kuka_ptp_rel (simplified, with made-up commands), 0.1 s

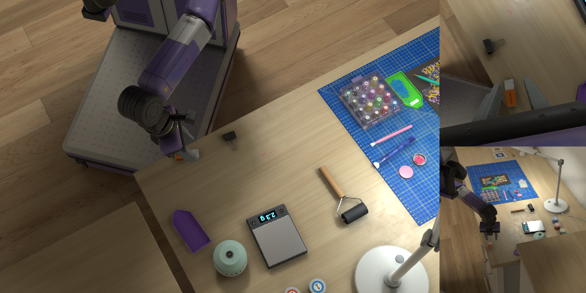R joints -110 82 102 124 117 97 -133, 514 383 65, -14 28 -95, 89 46 0, 44. Torso joints 336. Camera 1054 696 1330, -40 -17 -90, -28 96 -6

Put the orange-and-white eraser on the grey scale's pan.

PTP_REL {A1 0.04, A2 -0.03, A3 0.84, A4 1.00, A5 0.90, A6 0.23, A7 -0.32}
